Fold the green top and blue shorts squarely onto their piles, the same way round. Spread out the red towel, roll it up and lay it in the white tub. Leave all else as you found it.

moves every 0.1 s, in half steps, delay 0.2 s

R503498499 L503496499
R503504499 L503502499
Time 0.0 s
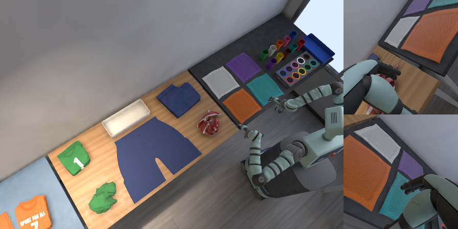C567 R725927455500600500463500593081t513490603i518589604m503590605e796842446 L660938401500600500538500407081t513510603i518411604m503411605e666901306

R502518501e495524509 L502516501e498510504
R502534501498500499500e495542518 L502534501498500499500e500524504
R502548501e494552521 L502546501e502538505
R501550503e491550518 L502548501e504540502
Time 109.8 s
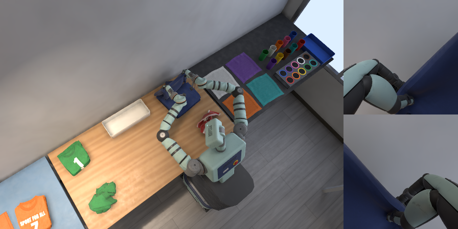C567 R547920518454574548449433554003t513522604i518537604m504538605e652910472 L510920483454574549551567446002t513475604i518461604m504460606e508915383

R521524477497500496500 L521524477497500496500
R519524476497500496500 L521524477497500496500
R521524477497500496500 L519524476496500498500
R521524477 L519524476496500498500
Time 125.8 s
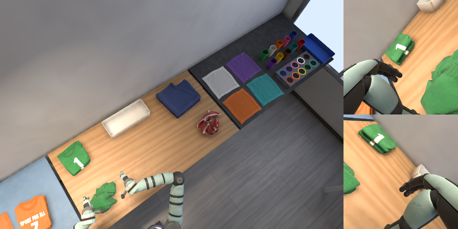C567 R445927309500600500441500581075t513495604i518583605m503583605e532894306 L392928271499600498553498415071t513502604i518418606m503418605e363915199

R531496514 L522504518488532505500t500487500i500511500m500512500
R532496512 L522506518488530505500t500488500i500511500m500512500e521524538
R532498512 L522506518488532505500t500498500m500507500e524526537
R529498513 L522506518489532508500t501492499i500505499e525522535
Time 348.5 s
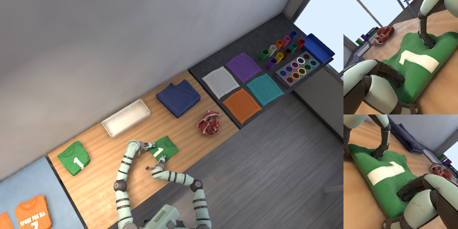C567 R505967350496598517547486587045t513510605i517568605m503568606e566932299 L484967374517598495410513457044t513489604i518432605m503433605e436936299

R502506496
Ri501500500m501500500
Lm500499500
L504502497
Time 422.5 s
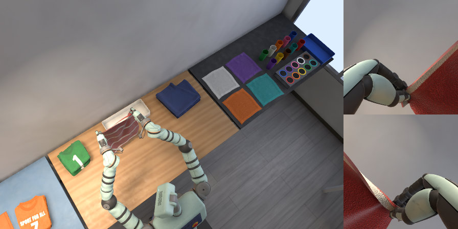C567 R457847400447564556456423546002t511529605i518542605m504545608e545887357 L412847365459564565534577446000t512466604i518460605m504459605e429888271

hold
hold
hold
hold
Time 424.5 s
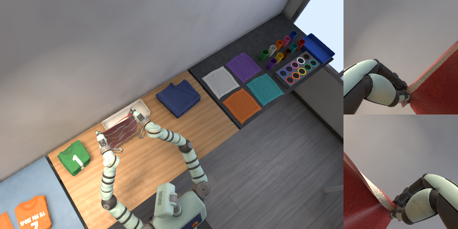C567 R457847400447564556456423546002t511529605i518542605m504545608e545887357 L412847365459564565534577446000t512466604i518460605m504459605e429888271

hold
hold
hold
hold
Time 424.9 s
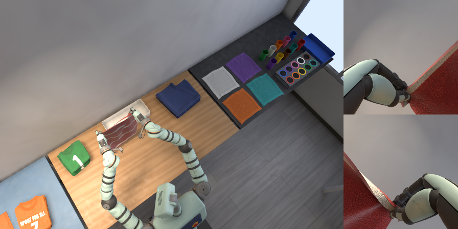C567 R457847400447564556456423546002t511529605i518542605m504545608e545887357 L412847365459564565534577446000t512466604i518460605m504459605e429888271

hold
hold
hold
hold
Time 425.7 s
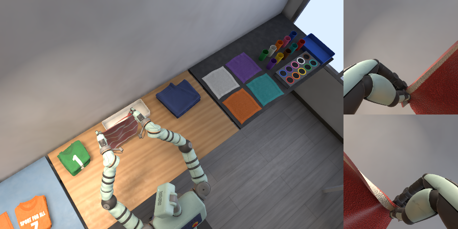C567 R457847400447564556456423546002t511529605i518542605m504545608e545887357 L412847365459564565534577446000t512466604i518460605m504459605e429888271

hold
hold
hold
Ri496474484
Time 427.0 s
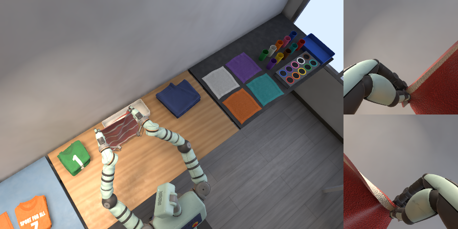C567 R453850405446561558458421544002t511529605i518542605m504545608e543889357 L409850371459561568532579448000t512466604i518460605m504459605e429890273

R486510522504502506500 L486512524507500504500
R491512513504500504500 L490514515
R500516500502498501500e503508508 L500516500
R508516493 L506516492500500500500e488508496
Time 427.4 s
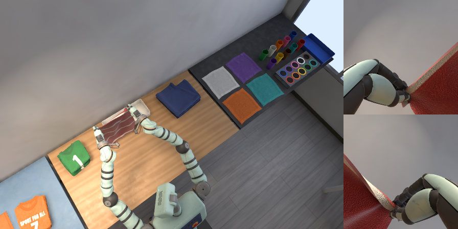C567 R450853410444557560462418542002t511529605i518542605m504545608e540892356 L405853376457557571530582452000t512466604i518460605m504459605e430893275

R509516491498500499500 L507514490498500499500
R507516490 L507514490498500499500
R507518490498500499500 L505518489498500499500
R508518488496500498500 L508516488496500498500
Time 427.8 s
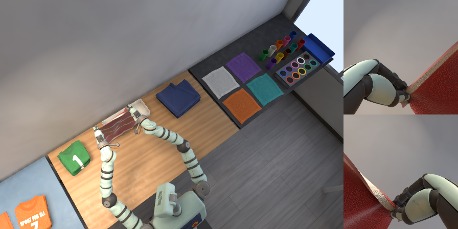C567 R450858410444557560462418542002t511529605i518542605m504545608e543895359 L405858376457557570530582452000t512466604i518460605m504459605e427896273

R513512484497500496500 L513514484496500498500
R516510481 L514512480496500498500
R516512481498500499500 L514512480
R513512482496500498500 L516512481498500499500
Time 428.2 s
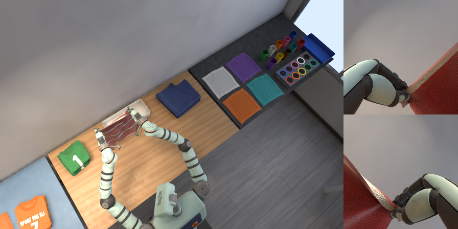C567 R452862408445559559460419543002t511529605i518542605m504545608e546898362 L407862373458559569531581450000t512466604i518460605m504459605e424898271

R513514482497500496500 L513512482496500498500
R514512480497500496500 L513512482
R514512480 L516512481496500498500
R518518478497500496500 L519518476495500497500
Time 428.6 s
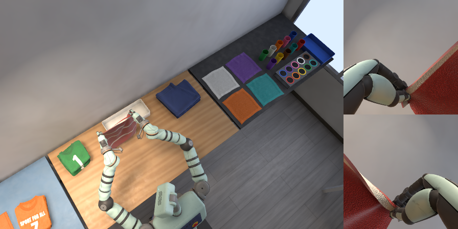C567 R454865405446560558459420544002t511529605i518542605m504545608e549900363 L409865370458561568532579448000t512466604i518460605m504459605e422900269

R523526471496500496500 L522528471495500497500
R525532468494500495500 L525532468495500497500
R524534465494500495500 L526534466494500495500
R524536465494498495500e522514509 L526534466494500495500
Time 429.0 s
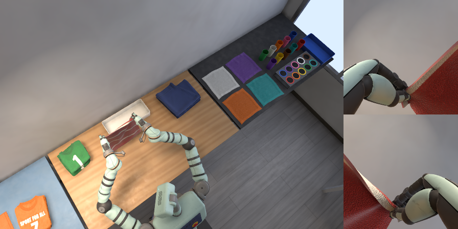C567 R458870400447563557457422546002t511529605i518542605m504545608e553903366 L413870365459563566533577446000t512466604i518460605m504459605e419903266

R526534466494498495500e525512508 L525534468493500496500
R526534466494500495500 L526534466493500496500
R526536466494500495500 L526536466493500496500
R525534468494500495500 L525536468493500496500
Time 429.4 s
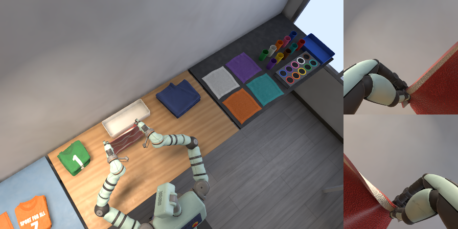C567 R463878392449567554454426549002t511529605i518542605m504545608e559906368 L418879358461567563536574443000t512466604i518460605m504459605e415906261

R525534468494500495500 L525534468493500496500
R524532465494500495500 L526532466491500495500
R524534465494500495500 L526534466492500494500
R526534466495500493500 L525534468494500495500e491506482
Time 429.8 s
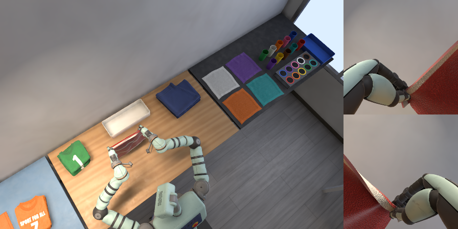C567 R469887385452571551452430553002t511529605i518542605m504545607e563909369 L424887351463571560537570440000t512466604i518460605m504459605e413910257

R525534468495500493500 L525534468493500496500
R525534468494500495500 L525534468493500496500
R526534466494500495500 L525534468493500496500
R524534465494500495500e517504502 L526534466493500496500
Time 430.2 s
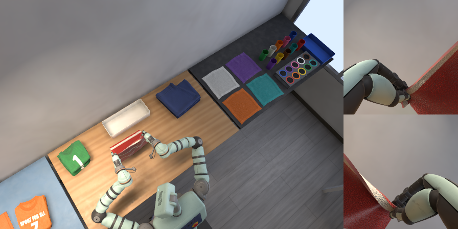C567 R474896378455575548449434555002t511529605i518541605m504545607e567912370 L429896344466575556540566436000t512466604i518460605m504459605e411911252

R524534465494500495500 L526534466493500496500
R526534466494500495500 L526534466491500495500
R525534468494500495500 L525534468491500495500
R519524476 L519524476
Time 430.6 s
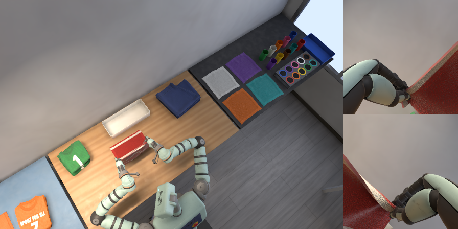C567 R479904371458579545447438558002t511529605i518541605m504545607e571912371 L435904337468578553541562433000t512465604i518460605m504458605e409912249

R508508488499500497500 L510510489
R502498496
hold
L501496498498500499500
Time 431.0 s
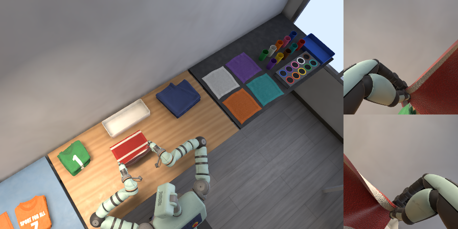C567 R483910366460581543445441559002t511529605i518541605m504545607e574913371 L438910332469581550542559431000t512465604i518460605m504458606e409913247

hold
hold
R502496496
hold
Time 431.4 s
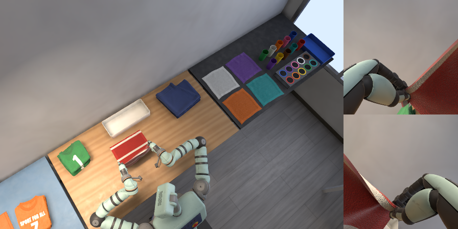C567 R483910366460581543445441560002t511529605i518541605m504545607e573913371 L438910332469581549543558431000t512465604i518460605m504458606e409912247

hold
hold
hold
hold
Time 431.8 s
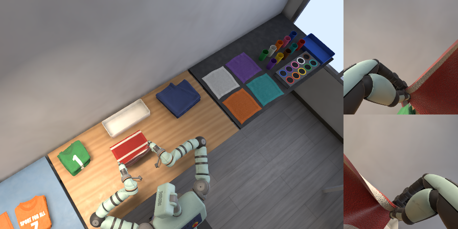C567 R483910366460581543445441560002t511529605i518541605m504545607e573913371 L438910332470581549543558431000t512465604i518460605m504458606e409912247

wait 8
R501496498
R500496500 L502496501 B499500500
R497496501 L499496502 B498500500
R496496503 L498496504 B496500500
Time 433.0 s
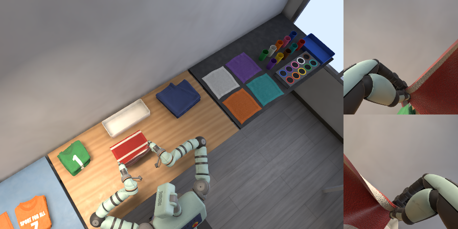C567 R483910366460581543445442560002t511529605i518541605m504545607e573913371 L438910332470581549543558431000t512465604i518460605m504458606e409912247

R496496507 L496496507 B494500501
R495496509 L495496509 B493500501
R495496511500500500500 L495496511 B491500500
R491498513 L490498515501502498500 B490500500
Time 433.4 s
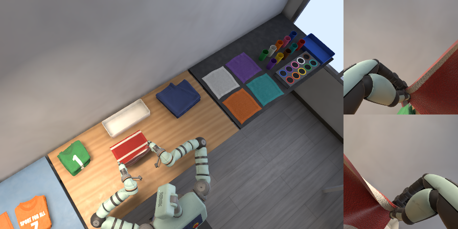C567 R483910366460581543445442560002t511529605i518541605m504545607e574913370 L438910332469581549543558431000t512465604i518460605m504458606e410913246

R490496515 L489496517 B489500501
R489496517 L488496519 B488499501
R487496521 L488496519 B487499501
R489496521 L489496521 B486500501
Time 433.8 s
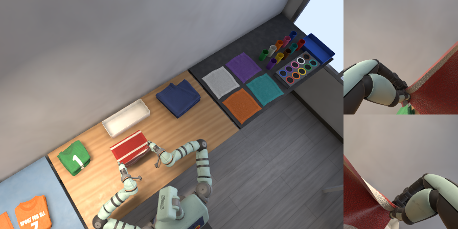C567 R483910366460581542445442560002t511529605i518541605m504545607e576915365 L438910332470582550543558431000t512465604i518460605m504458606e414915243

R487498521 L486496522 B485500501
R485496521500502500500 L484496523 B484500501
R486496524 L486496524 B484500501
R486496524 L486496524 B484500501
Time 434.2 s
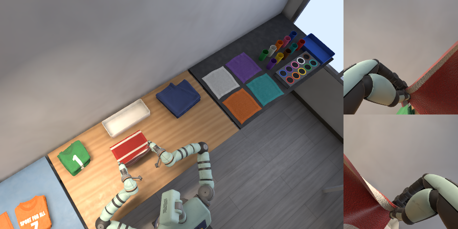C567 R483910366460581542445442560002t511529605i518541605m504545607e577916362 L438910332470582550543558431000t512465604i518460605m504458606e417916241

R486498524 L483498525 B484499501
R486498524 L485498526500502500500 B484499501
R486496524 L486496524 B484500502
R485496521 L486496524 B484500502
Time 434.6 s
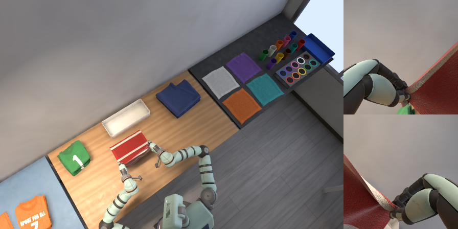C567 R483910366460582542445442560002t511529605i518541605m504545607e579917356 L439910332470582549543558431000t512465604i518460605m504458606e422917238

R486494520 L485496521 B485500501
R487496521 L487496521 B486500501
R487496521 L487496521 B487499501
R488496519 L487496521 B487499501
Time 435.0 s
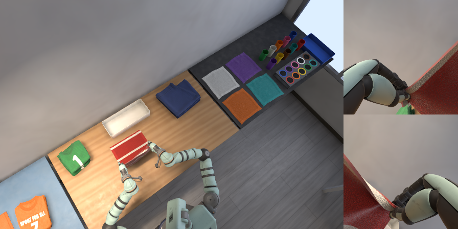C567 R483910366460582542444442560002t511529605i518541605m504545607e580918350 L439910332470582549543558430000t512465604i518460605m504458606e427918235

R491498518 L491496518 B488500500
R493496514502502501500 L491496513 B490500500
R492496512 L492496512502502501500 B491500501
R492498512 L492498512 B492500501
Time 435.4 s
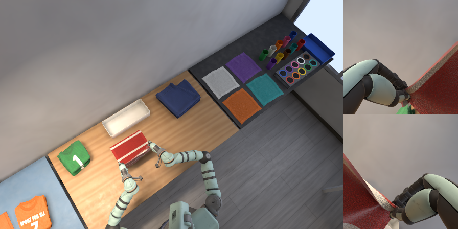C567 R484910366460581542445442560002t511529605i518541605m504545607e581918346 L439910332470582549543558431000t512465604i518460605m504458606e432918233

R495498506 L494498508 B494500500
R497496505 L497496505 B495500500
L500496504
R500496500 B499500500
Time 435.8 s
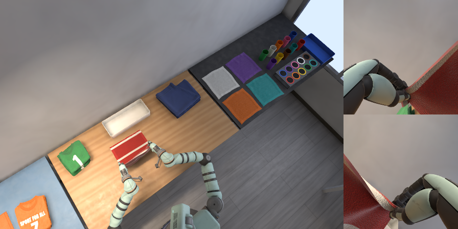C567 R484910366460581543445442560002t511529605i518541605m504545607e582919343 L439910332470581550542558431000t512465604i518460605m504458606e435919231

hold
hold
hold
hold
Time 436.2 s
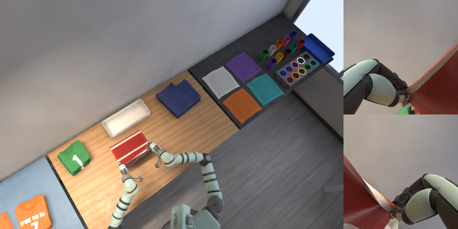C567 R483910366460581543445442560002t511529605i518541605m504545607e582919342 L439910332470581550542558431000t512465604i518460605m504458606e436919231

R513514484498500499500 L513512484496500498500
R522532471496500496500 L522530471495500497500
R525536468494500495500 L523536467493500496500
R525534468494500495500 L523536467493500496500m500513492
R525534468494500495500 L526536466493500496500
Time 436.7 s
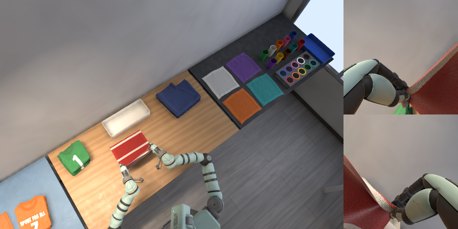C567 R486914363461582542444443560002t511529605i518541605m504545607e584920342 L441914329471582549543557430000t512465604i518460605m504458606e435920229

R525536468495500493500 L526536466491500495500
R525536468495500493500 L525536468491500495500
R523536467492500494500 L522536469493500496500
R523536467492498494500 L523536467494500495500
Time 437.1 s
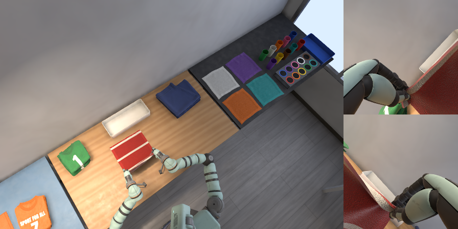C567 R492924355465586538442449563002t511528605i518541605m504545607e589924343 L447924321474586543545551426000t512465604i518460605m504458606e433924224

R525536468494498495500 L525536468492500494500
R525536468494500495500 L525536468491500495500
R525536468495500493500 L525536468493498496500
R523536467495500493500e509506500 L523536467493498496500
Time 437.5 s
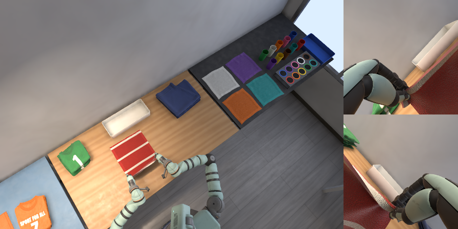C567 R496931349468589534439454565002t511528605i518541605m504544607e592926343 L452932315477589540546546424000t512465604i518460605m504458606e432927221

R523536467494500495500i496475485 L523536467491500495500
R525536468494500495500 L525536468491500495500e496506489
R525536468492500494500 L525536468493500496500
R525536468492500494500 L523534467493500496500
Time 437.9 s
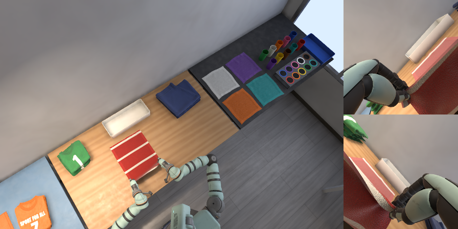C567 R502940342472591530438459567002t511528605i518541605m504544607e595928343 L457940308479591535548541422000t512465604i518460605m504458606e431929219

R522534469494500495500 L522534469491500495500
R518528473496500496500 L520528474493500496500
R514520480497500496500 L516522481
R513518484497500496500 L513518484496500498500
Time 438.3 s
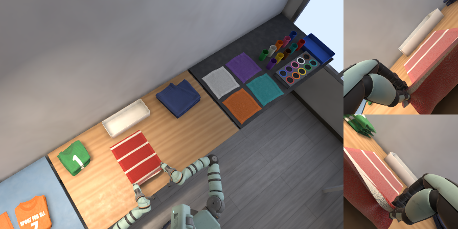C567 R507949335476594525436465568002t511528605i518540605m504544607e598931343 L462949301481594530549535420000t512465604i518460605m504458606e430931216

R513518482497500496500 L513516482495500497500
R513516482497500496500 L513516482
R513516482497500496500 L515518483497500496500
R513516484497498496500 L515518483497500496500
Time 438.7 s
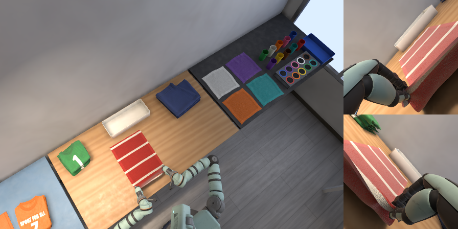C567 R510954331478595524435468569002t511528605i518540605m504544607e598933343 L465954297483595527550532419000t512465604i518460605m504458606e430933215

R513518484496500498500 L513516484496500498500
R513518482496500498500 L513516484496500498500
R512516481497500496500 L513516484496500498500
R511514483497500496500 L513516484496500498500
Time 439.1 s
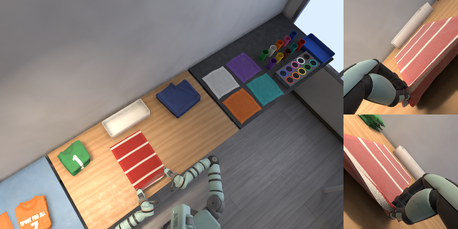C567 R513959328480596521435471570002t511528605i518540605m504544607e599935342 L468959293485596525550530419000t512465604i518460605m504458606e430935215

R510514485 L512514486496500498500
R509514487498500499500 L511512488496500498500
R511514488496500498500 L511512488
R512512486 L509514487498500499500
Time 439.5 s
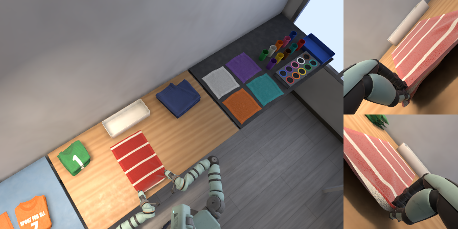C567 R515963325481596520434473570002t511528605i518540605m504544607e600937342 L470963290486596523551527418000t512465604i518460605m504458606e431937214

R509510487499500497500 L509512487498500499500
R505506491 L507506490
L504500497498500499500
L503498499
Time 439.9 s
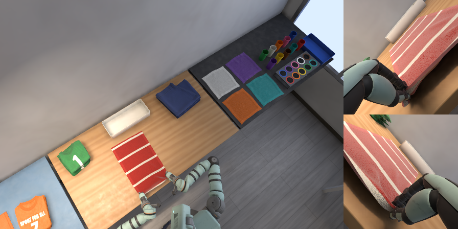C567 R517966322483597518434475571002t511528605i518540605m504544606e600939342 L472967288487597522551525418000t512465604i518460605m504458606e431939214

hold
Rt507539479 Lt506466479i497522487m501513492
R504496497498500499500t505529487i498486492m500493494 L502496496498500499500t504477488i498512493m500505495
R505496494495500497500t502505497i500509501m500510499 L504496496496500498500t502502498i500491500m500489499
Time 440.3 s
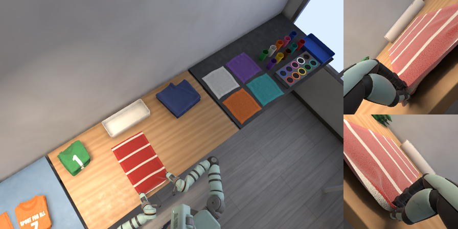C567 R517967322483597518434475571002t511528605i518540605m504544606e600939342 L472967287487597521551525418000t512465604i518460605m504458606e431939214

R505498494496500496500t502486500i500524502m500517500 L505496494496500496500t501520500i500475501m501481500
R504498493496500496500t502482500i500524500m500520500 L505498494494500495500t501524501i500478500m501478500
R504496493496500496500t502482500i499520498m500515499 L505496494495500497500t501521501i499481499
R505496494496500496500t500493499i500507498m500507499 L505496494495500497500t500509500i499493499m500493499
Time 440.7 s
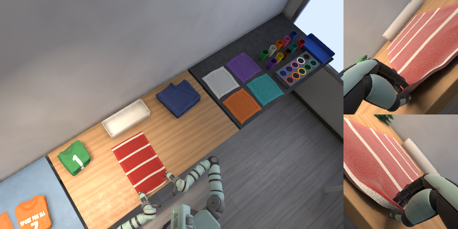C567 R518967321486598515433479571027t512520605i518559607m503559606e600938342 L473967286490598517552520417025t513479604i518441606m504441605e431938214

R505496494496500496500 L505498494495500497500t500502500m500499500
R504496493496500496500t500501500 L505498494495500497500
R504496493496500496500 L505496494495500497500
R505498494496500496500 L505496494496500496500i500501501
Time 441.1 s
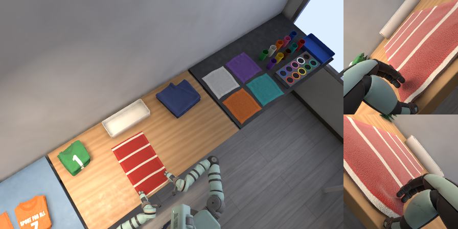C567 R519967320489599512432484572041t513513604i518567605m503566605e599937342 L474967285491599514552516416041t513488604i517434605m504434605e431937214

R505498494496500496500 L505496494496500496500
R505496494495500497500 L505496494495500497500
R505496494495500497500 L505496494495500497500
R503496495496500496500 L505498494495500497500
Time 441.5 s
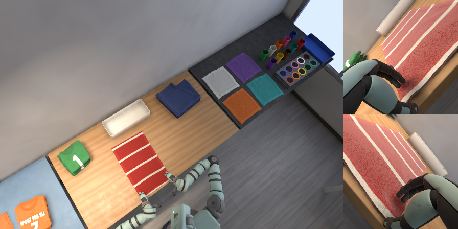C567 R520967318492599508432489572041t513513604i518566605m503566605e599936342 L475967284494599510552512416040t513487604i517434606m504434605e431936215

R502498496
R502498496
hold
hold
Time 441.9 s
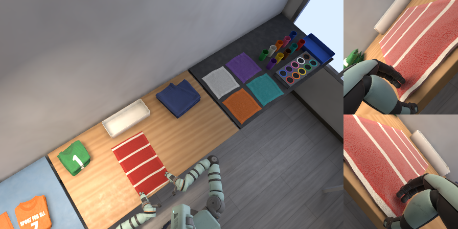C567 R520967318494600506432492573041t513513604i518566605m503566605e599935342 L476967283496600507553508415040t513487604i517435606m504434605e431935215

R504496496499500497500 L504496496496500498500
R505494494496500496500 L505494494496500496500
R505492491496500496500 L506492492496500496500
R505492491496500496500 L508492493493500496500
R506494492494498495500 L508494493493500496500
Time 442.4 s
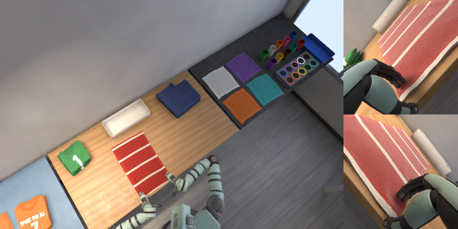C567 R521967317496600504432494573041t513513604i518566605m503566605e599934343 L476967283497600505553506415040t513487604i517435606m504434605e430934215

R506494492496500496500 L507494495495500497500
R500486491 L508486502496502498500
R495478493 L512480508498504499500
R494478495 L512478511500504500500
